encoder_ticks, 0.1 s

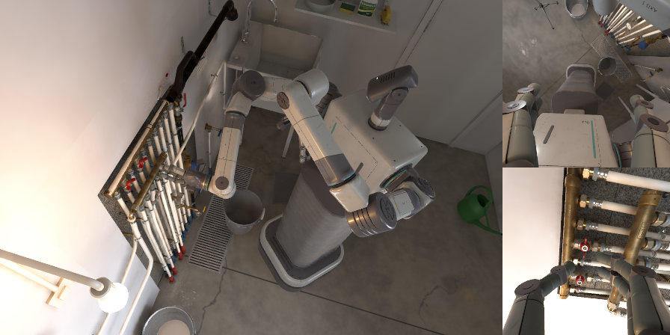R joints 111 20 -123 82 -154 97 101, 722 -270 1239, 71 -70 0, -15 -14 -98, 32, tips 0 -25 145, 12 24 146, -12 24 146. L joints 118 7 -71 79 -66 115 -8, 334 -63 1436, 0 0 -100, 0 -100 0, 126, tips 0 75 145, 12 -74 147, -12 -74 147. Torso joints 371. Camera 833 389 2225, -34 -44 -83, -87 49 9
3307,2270,646,2984,296,3152,3194,32,0,-25,145,12,24,146,-12,24,146,3390,2132,1244,2950,1298,3357,1957,126,0,75,145,12,-74,147,-12,-74,147,371

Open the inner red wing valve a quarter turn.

3311,2263,611,2929,310,3092,3083,28,0,-22,145,12,21,146,-12,21,146,3387,2133,1242,2953,1297,3354,1957,126,0,75,145,12,-74,147,-12,-74,147,373
